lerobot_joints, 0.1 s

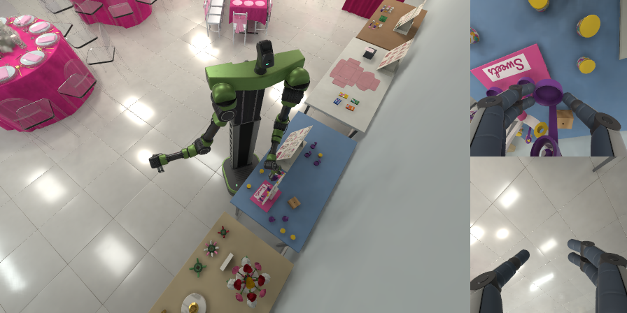R joints 85 23 72 -41 -91 -89, 51 -768 279, 0 -9 -100, 100 5 -1, 59, tips 0 -39 145, 12 37 146, -12 38 147. L joints -34 -12 91 -36 -97 -42, 367 131 145, 25 1 -97, -14 99 -3, 41, tips 0 30 146, 12 -29 146, -12 -28 147. Torso joints 818. Base. Camera 834 -403 1746, -43 15 -89, 29 96 2
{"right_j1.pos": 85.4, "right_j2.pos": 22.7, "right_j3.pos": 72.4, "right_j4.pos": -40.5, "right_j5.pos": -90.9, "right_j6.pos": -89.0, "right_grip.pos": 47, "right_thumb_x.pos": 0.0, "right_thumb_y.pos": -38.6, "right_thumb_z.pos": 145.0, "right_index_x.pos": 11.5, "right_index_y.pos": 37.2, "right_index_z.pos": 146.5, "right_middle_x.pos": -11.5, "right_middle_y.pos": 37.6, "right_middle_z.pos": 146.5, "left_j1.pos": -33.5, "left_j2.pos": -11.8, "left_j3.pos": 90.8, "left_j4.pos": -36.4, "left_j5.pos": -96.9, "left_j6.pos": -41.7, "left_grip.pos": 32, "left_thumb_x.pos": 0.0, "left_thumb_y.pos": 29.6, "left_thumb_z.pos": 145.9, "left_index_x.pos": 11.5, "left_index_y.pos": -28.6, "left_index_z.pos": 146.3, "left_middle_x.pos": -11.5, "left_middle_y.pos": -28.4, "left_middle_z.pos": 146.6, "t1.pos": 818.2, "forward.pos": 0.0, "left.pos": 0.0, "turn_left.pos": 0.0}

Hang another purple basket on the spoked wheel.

{"right_j1.pos": 85.4, "right_j2.pos": 22.7, "right_j3.pos": 72.4, "right_j4.pos": -40.5, "right_j5.pos": -90.9, "right_j6.pos": -89.0, "right_grip.pos": 47, "right_thumb_x.pos": 0.0, "right_thumb_y.pos": -38.8, "right_thumb_z.pos": 145.0, "right_index_x.pos": 11.5, "right_index_y.pos": 37.9, "right_index_z.pos": 146.5, "right_middle_x.pos": -11.5, "right_middle_y.pos": 37.9, "right_middle_z.pos": 146.6, "left_j1.pos": -33.6, "left_j2.pos": -11.6, "left_j3.pos": 90.0, "left_j4.pos": -38.4, "left_j5.pos": -95.8, "left_j6.pos": -40.3, "left_grip.pos": 21, "left_thumb_x.pos": 0.0, "left_thumb_y.pos": 24.3, "left_thumb_z.pos": 144.9, "left_index_x.pos": 11.5, "left_index_y.pos": -24.7, "left_index_z.pos": 145.4, "left_middle_x.pos": -11.5, "left_middle_y.pos": -22.1, "left_middle_z.pos": 145.3, "t1.pos": 818.2, "forward.pos": -0.2, "left.pos": 0.0, "turn_left.pos": 0.0}
